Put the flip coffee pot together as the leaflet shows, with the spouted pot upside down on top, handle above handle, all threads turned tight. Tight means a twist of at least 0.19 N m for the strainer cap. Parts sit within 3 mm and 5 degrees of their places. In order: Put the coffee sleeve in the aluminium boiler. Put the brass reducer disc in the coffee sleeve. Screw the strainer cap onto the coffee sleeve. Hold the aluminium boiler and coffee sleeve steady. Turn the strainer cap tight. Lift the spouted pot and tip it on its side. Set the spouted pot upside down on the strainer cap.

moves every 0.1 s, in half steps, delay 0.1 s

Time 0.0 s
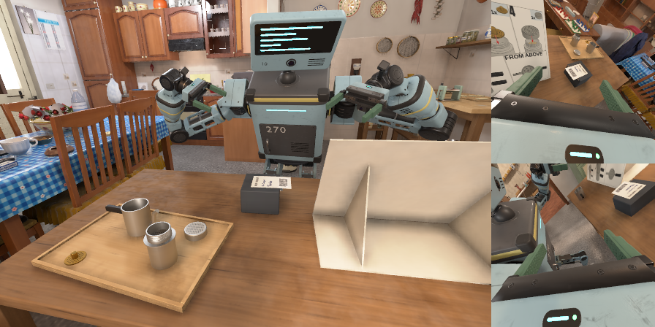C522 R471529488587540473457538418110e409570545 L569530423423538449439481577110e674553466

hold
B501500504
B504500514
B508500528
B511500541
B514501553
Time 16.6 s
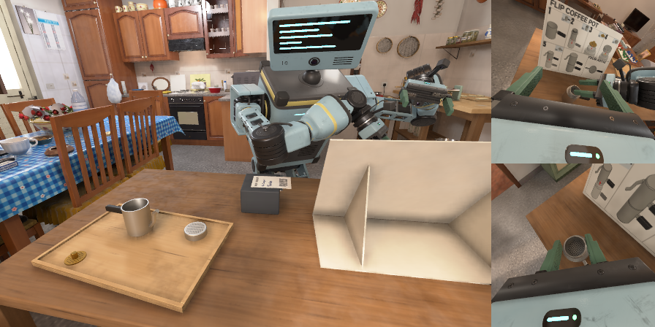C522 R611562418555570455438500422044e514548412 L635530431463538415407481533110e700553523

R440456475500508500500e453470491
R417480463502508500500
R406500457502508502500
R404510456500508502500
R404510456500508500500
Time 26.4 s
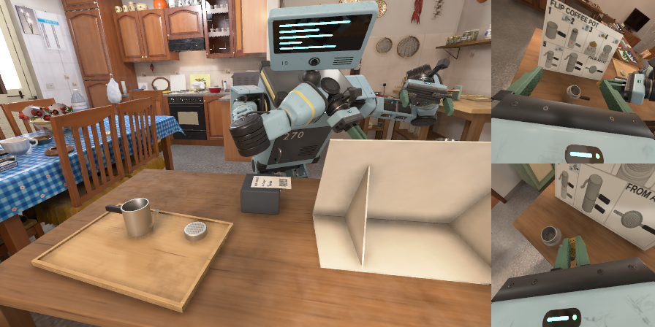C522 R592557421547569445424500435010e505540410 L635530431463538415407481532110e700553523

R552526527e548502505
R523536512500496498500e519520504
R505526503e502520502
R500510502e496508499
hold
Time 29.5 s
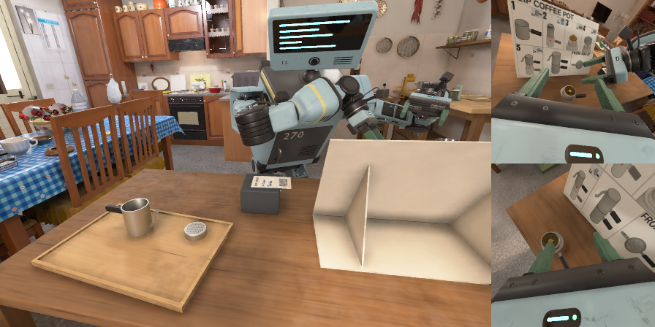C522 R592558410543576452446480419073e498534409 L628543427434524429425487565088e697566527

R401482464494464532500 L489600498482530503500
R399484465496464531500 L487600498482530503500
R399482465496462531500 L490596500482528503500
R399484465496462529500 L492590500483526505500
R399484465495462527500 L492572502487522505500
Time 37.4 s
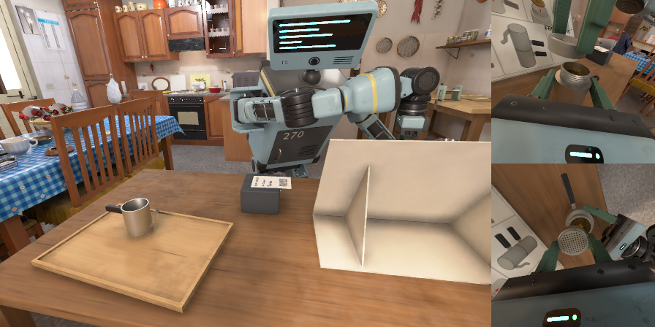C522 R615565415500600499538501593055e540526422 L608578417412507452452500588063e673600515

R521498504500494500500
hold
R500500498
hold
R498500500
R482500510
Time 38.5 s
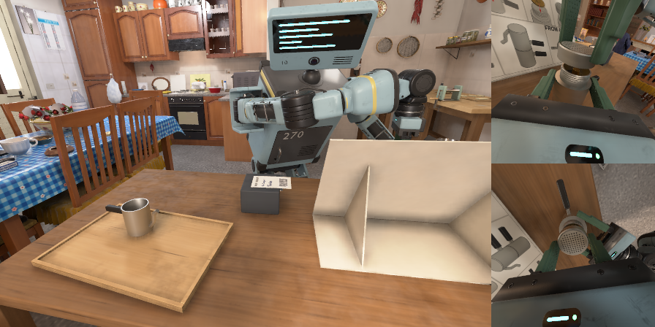C522 R611568419500600500534500594055e535528419 L608578417412507452452500588063e673600515

R500526500
R500524500
hold
R500504500
hold
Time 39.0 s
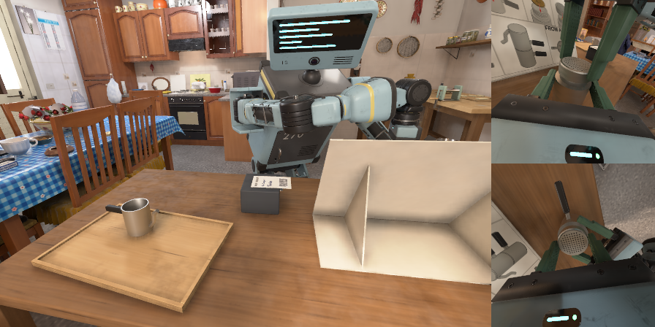C522 R611573419500600500535500594055e534531419 L608578417412507452452500588063e673599515

hold
R500502500500528500500
R500502500500560500500
R500502498500584502500
R500502498500600502500
R500502500500606500500
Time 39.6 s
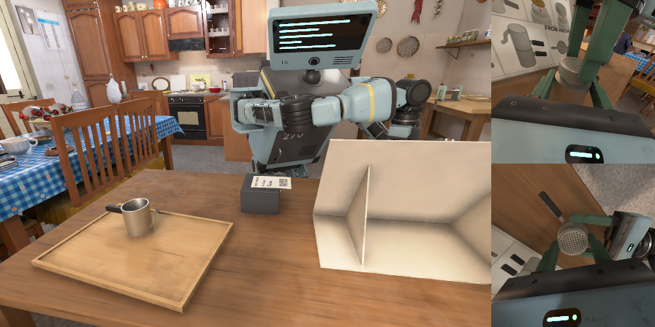C522 R611573419500600500580500560055e535531419 L608578417412507452452500588063e673600515

R500502498500608500500e496494499
R500502498500608502500
R500502498500606502500
R500502500500606500500
R498502500500608500500
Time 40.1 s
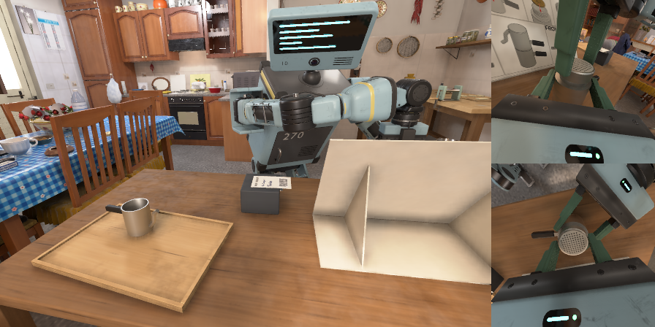C522 R611573419500600500593500464055e534530419 L608578417412507452452500588063e673600515

R500502500500606502500
R500502498502606502500
R500502500502608500500
R500502500500608500500
R500502500500606502500
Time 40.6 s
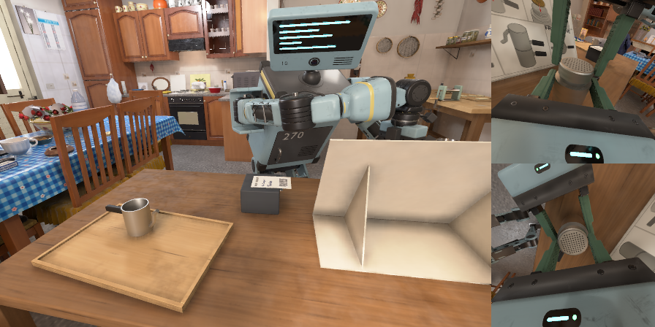C522 R611573419500600500520500402055e534529419 L608578417412507452452500588063e673600515

R500502500502606502500
R500502500502606500500
R500502500502608500500
R500502500502606500500
R500502500502606500500
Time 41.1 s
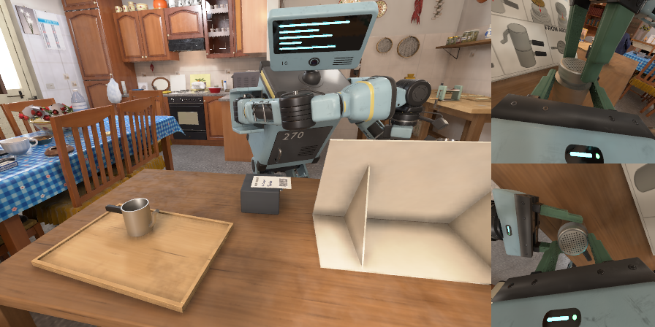C522 R611573419500600500428500430055e534528419 L608578417412507452452500588063e673600515

R500502500502606500500
R500502500502606500500
R500502500502608500500
R500502500502608500500
R500502500500606500500
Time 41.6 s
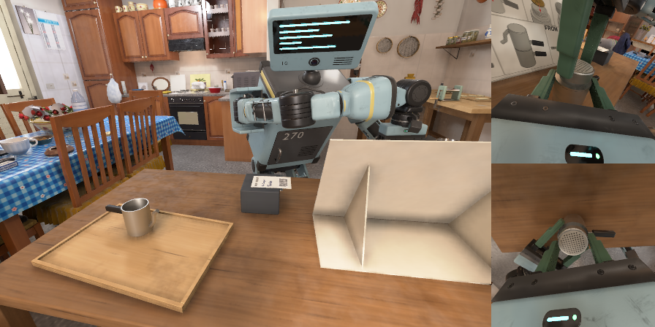C522 R610573419500600500403500523055e534527419 L608578417412507452452500588063e673600515

R502502500500606500500
R502502500500606500500
R500502500500602500511e498490498
R500502500500576500500
R500502500500546500500
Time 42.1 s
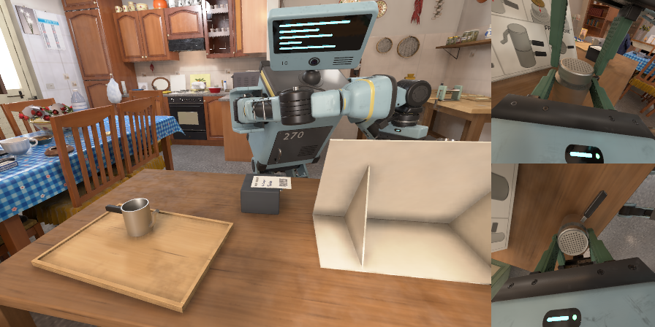C522 R610573419500600500458500591066e534525419 L608578417412507452452500588063e673600515

R502500500500520500500
R502500500500506500500
R500500500
hold
hold
hold
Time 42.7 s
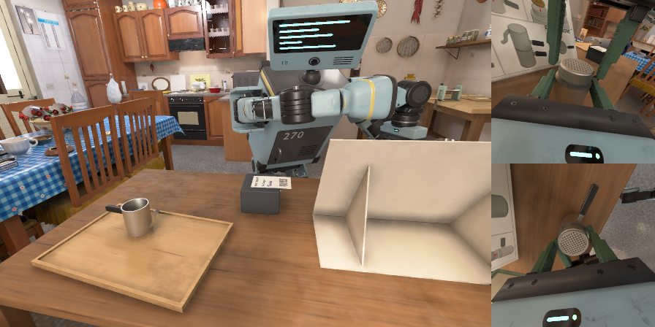C522 R611573419500600500466500594066e534525419 L608578417412507452452500588063e673600515

R500500500500470500500
R500500500500438498500
R500500500500414498500
R500500500500398500500
R500500500500390500500
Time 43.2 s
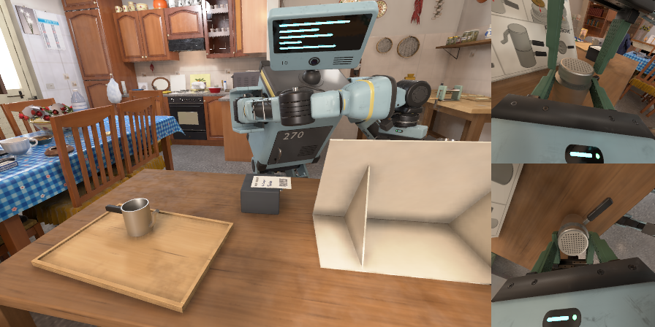C522 R611573419500600501419500559066e534526419 L608578417412507452452500588063e673600515

R500500500498390500500
R500500500498390498500
R500500500500390498500
R500500500500390500500
R500500500500390500500
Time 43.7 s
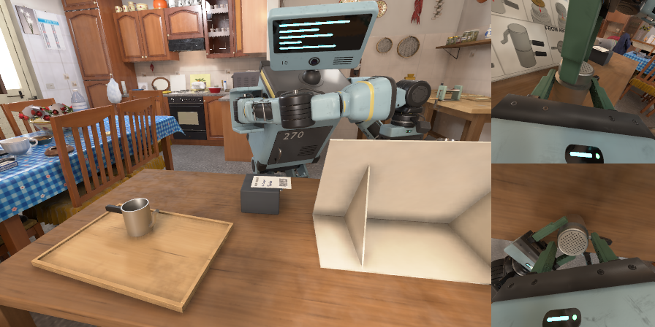C522 R611573419500600500408500460066e534528419 L608578417412507452452500588063e673600515

R500500500500390500500
R500500500500392500500
R500500500500392498500
R500500500500390498500
R500500500500390498500
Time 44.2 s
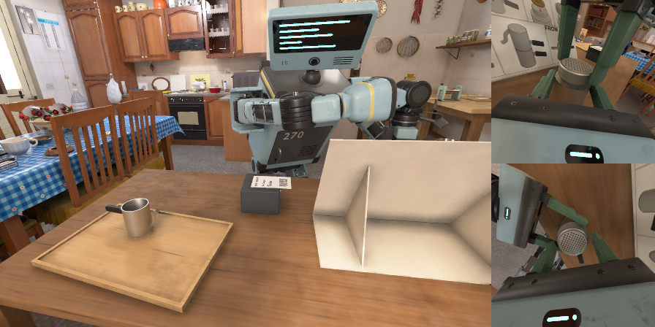C522 R611573419500600501487501401066e534529419 L608578417412507452452500588063e673600515

R500500500500390500500
R500500500498390500500
R500500500500390498500
R500500500500390500500
R500500500500390500500
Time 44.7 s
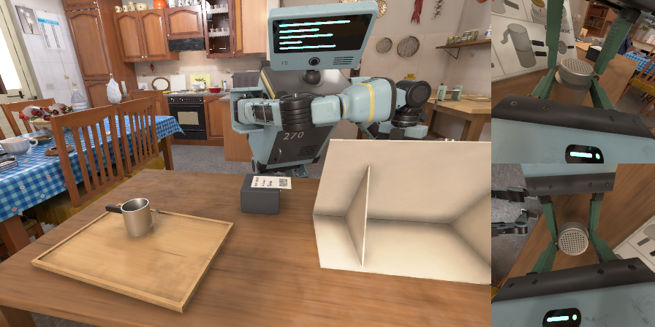C522 R611573419500600500578500438066e534530419 L608578417412507452452500588063e673600515

R500498500500390500500
R500500500500392498500
R500500500500392498500
R500500500500396500497
R500500500498428500500
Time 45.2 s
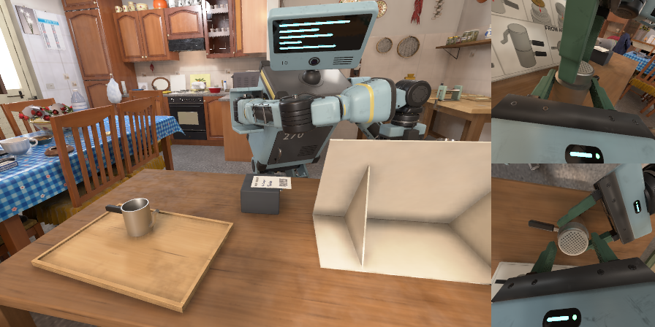C522 R611573419500600501594500534063e534531419 L608578417412507452452500588063e673600515

R500500500500466500497
R500500500500488500500
R500500500500498500497
hold
R500500500500500500497
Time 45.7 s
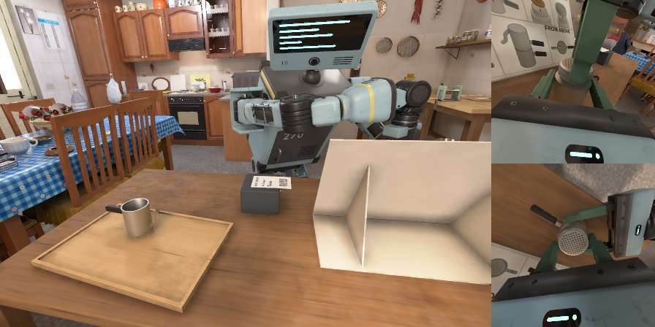C522 R611573419500600500588500548056e534531419 L608578417412507452452500588063e673600515

hold
R500500500500504500497
R500500500500530500500
R500500500500558500500
R500500500500582500500
R500500500500598502500
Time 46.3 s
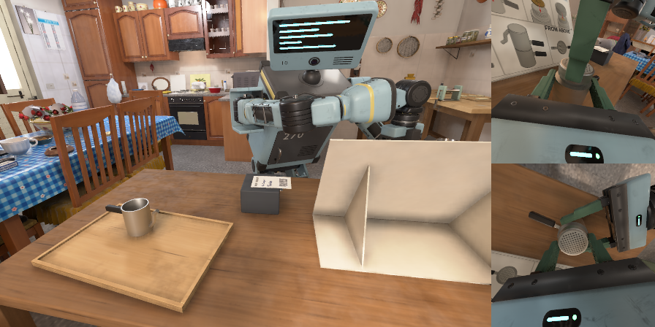C522 R611573419500600500598500520056e534530418 L608578417412507452452500588063e673600515

R500500500500604502500
R500500500500606500500
R500500500500606500500
R500500500500606500500
R500500500500606500500
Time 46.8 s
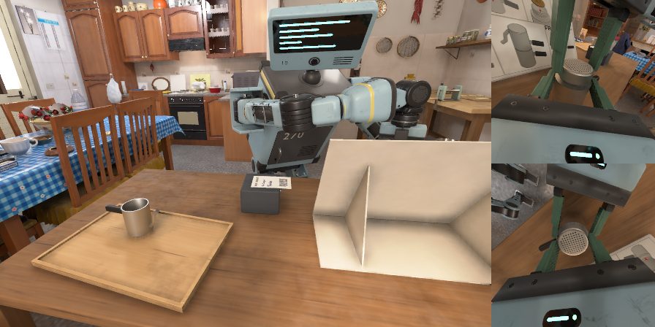C522 R611573419500600500572500430056e534530419 L608578417412507452452500588063e673600515

R500500500500604500500
R500500500500604500500
R500500500502606500500
R500500500502606500500e500490500
R500500500500606502500
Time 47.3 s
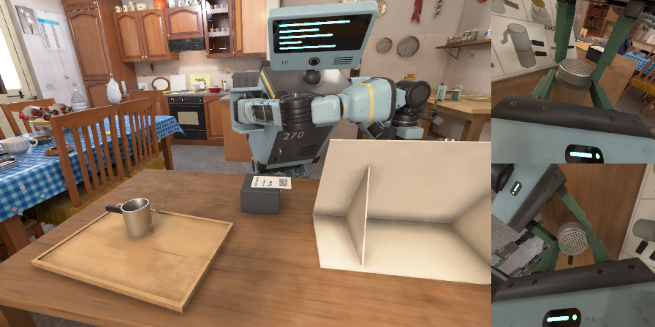C522 R611573419500600500481500402056e534529419 L608578417412507452452500588063e673600515

R500500500500606502500
R500500500500606500500
R500500498500606500500
R500500498500606500500
R500500500500606500500
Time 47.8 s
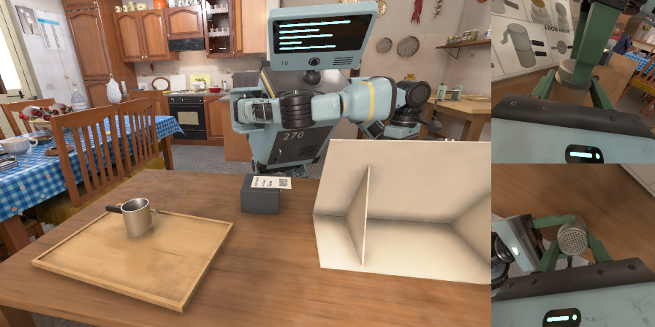C522 R611574419500600500407500462056e534527419 L608578417412507452452500588063e673600515

R500500500500604500500
R500500500500604502500
R500500500500606502500
R500500500500608500500
R500500500500604500500
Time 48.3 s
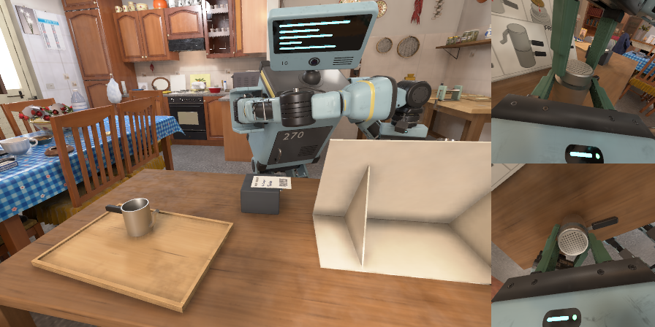C522 R611574419500600500417500556056e534526419 L608578417412507453453500588063e673600515

R500500498500592500500
R500500500500574500500
R500500500502544500500
hold
hold
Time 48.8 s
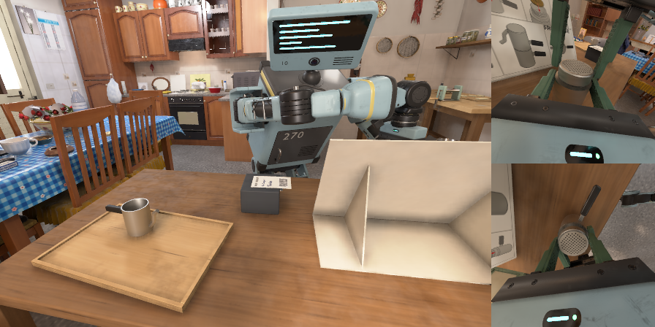C522 R611574419500600501466499594056e534525419 L608578417412507453453500588063e673600515

hold
R500500500500502500512 L500500500500498500521
hold
hold
hold
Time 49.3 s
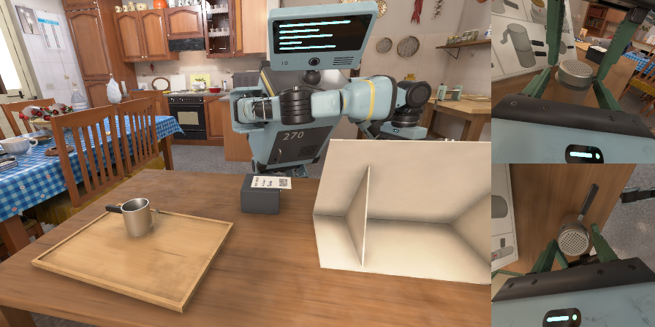C522 R611574419500600501467499594068e534525419 L608578417412507452452500588084e673600515

R500486500 L511500506
R500462500 L532498516
R481450496498498502512 L552494529
R449456490495496505500 L566490534500500498500
R421472483493496507500e435466482 L553474530486506489496
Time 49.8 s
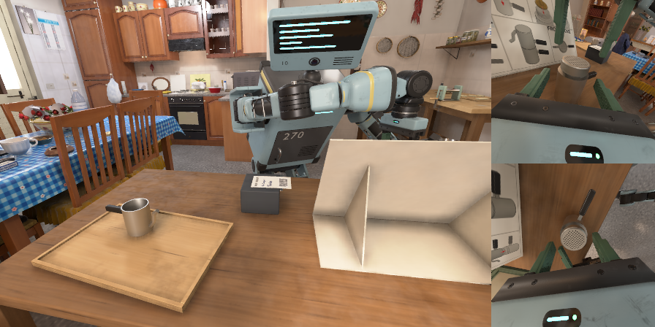C522 R606565418498600499466501594080e530520418 L618577422413507452452500588084e677597522

R404488480494496509500e419460483 L524446520464516474500
R396498477494496511500e413470484 L483434509446524466500
R391502476494496511500e410472489 L441444499437528461500
R391502476494496511500e411472495 L415454494436530464500
R391500476494494511500e414480498 L409458493436532466500
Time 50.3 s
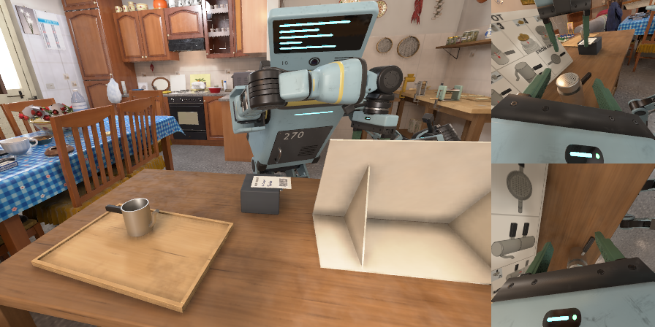C522 R578564411489599492462504592080e506512414 L611563424407516466479553582080e678594509

R394500478494494511500e413490501 L409460493435532468500
R394502478494496511500e413494505 L409460493433534472500
R393502476494496511500 L409462493434536476500
R393500476494496513500 L409462493435536478500
R394500478494496513500 L409460491433538480500
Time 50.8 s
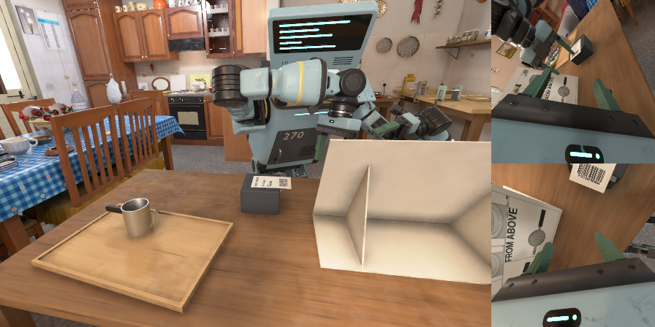C522 R549564404480597485457505590080e483510415 L586552422405526484519592535080e667589483

R396500478494496511500 L409458493433540482500
R394502478494496511500 L411460493436540486500
R393502476494494511500 L415462494439540489500
R393500476494494513500e419506536 L428468496446536492500
R394500478494496513500 L446476496458526496500
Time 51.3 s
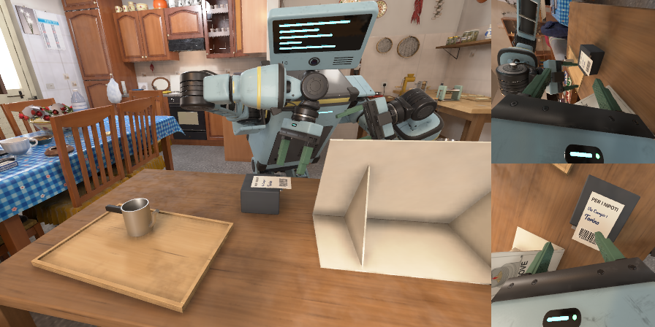C522 R520564397471593479452505588080e460513422 L562542420406535502533589469080e650578462

R394500478492496514500 L467484498475516499500
R394500478492496512500
R394500478494496511500 L498498498
R394500478494496513500e440522548
R394500478494496513500 L500500500500500500500
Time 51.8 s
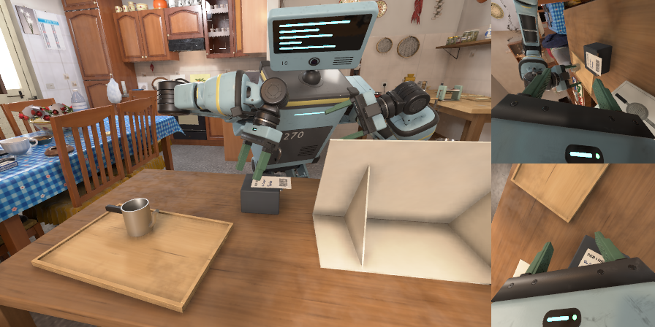C522 R491564390462588472448505585080e440519434 L558540420407536505531585457080e646575459

R394500478494496513500
R393500476494496513500
R393500476494496511500
R394500478494496511500
R394500478494496513500
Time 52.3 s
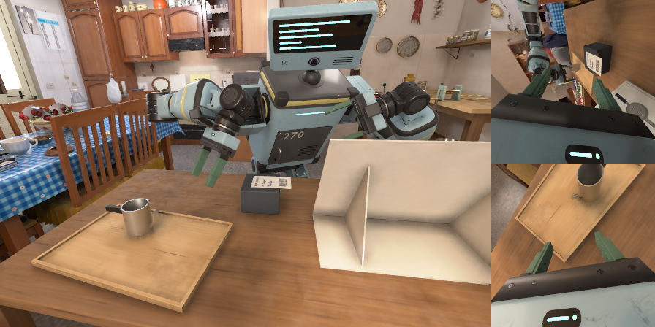C522 R462564384454582466444503583080e427529449 L558540420407537505531585457080e646575459

R396500478494496513500
R396500478494498513500
R396500478494498513500
R398498479494496511500
R413498482496496511500
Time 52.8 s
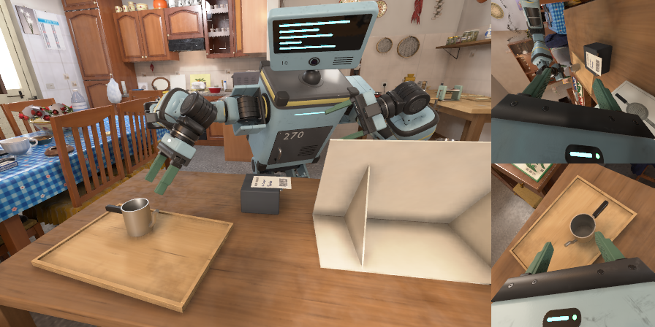C522 R434564377446575461442501581080e420536461 L558540420407537505531585457080e646575459

R436500486496498509500
R461500489
hold
hold
hold
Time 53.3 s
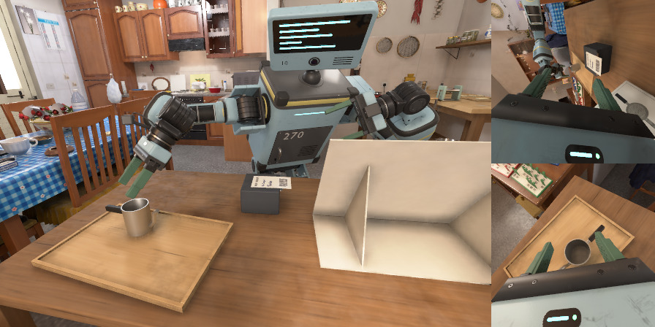C522 R424564375444572459441500581080e419538464 L558540420407537505531585457080e646575459

R500500500
R500504500
R500522502
R500540502500500502500
R500544500
R502540500
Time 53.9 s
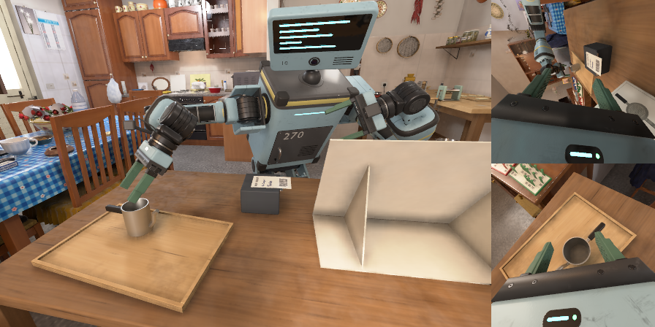C522 R424570375443571459441499581080e418538465 L558540420407537505531585457080e646575459

R502534500
R500528502
R500516500
R500506500
hold
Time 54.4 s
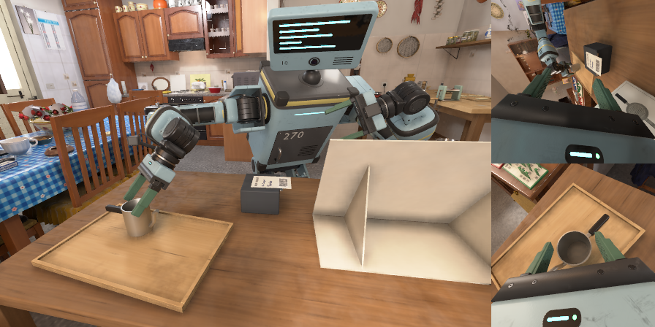C522 R425577375443571459441500581080e418539465 L558540420407537505531585457080e646575459

R500500500500498500460
R500502500500498500460
R500502500500500500460
R500502500500500500490
R500502500500500500490
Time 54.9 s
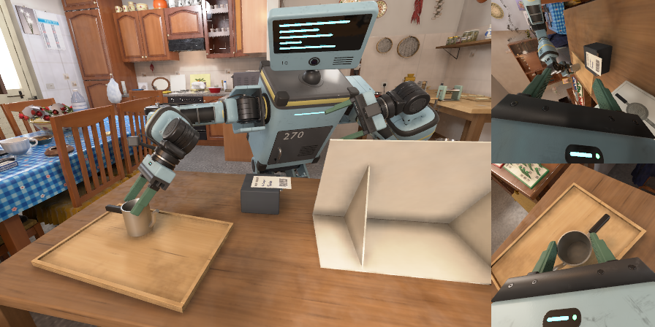C522 R425577375443571458440499580062e418539465 L558540420407537505531585457080e646575459

R500502500500500500490
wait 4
R504478499500500498500 L496502499493496497500
R514456499501498494500 L494502499489492494500
R544450496503492483500 L494502501486492492500
R576458491504486471500 L494502499489492494500
R600466489507482462500
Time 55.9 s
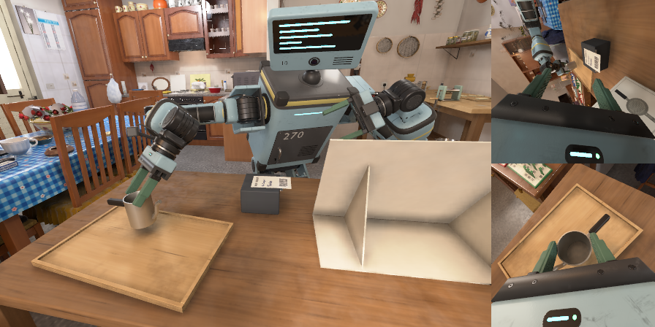C522 R431569375452577457437504578062e419537463 L557540420409541497537580452080e647574459

R612472488508480456500
R618474487507478454500
R618472489507478454500
R619472495507478454500e515478475
R620470501507478454500e514476479
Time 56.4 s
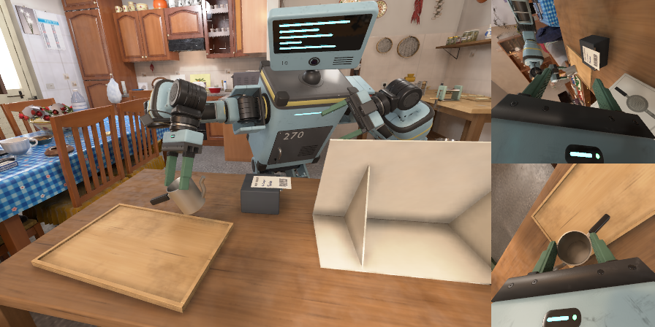C522 R462562372495591459429525566062e423532455 L557541420409541496538579452080e648574459

R618470510507478452500
R616470520507478452500
R616470530507478452500
R613470537507478452500
R610470544507478454500
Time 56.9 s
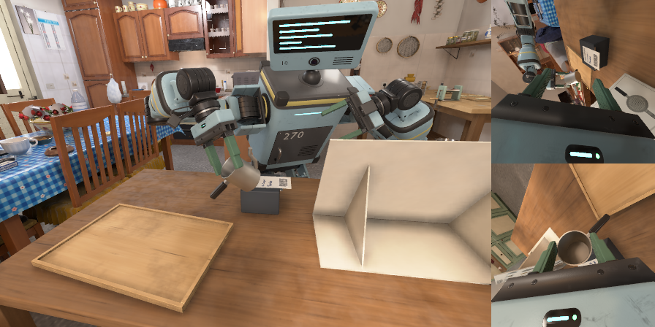C522 R493554378541586470433551554062e424530452 L556541420409541496538579452080e647574459

R609470548507478454500
R607468548507478452500
R605468547507480452500e505498495
R603468545507480454500
R596468544506480456500
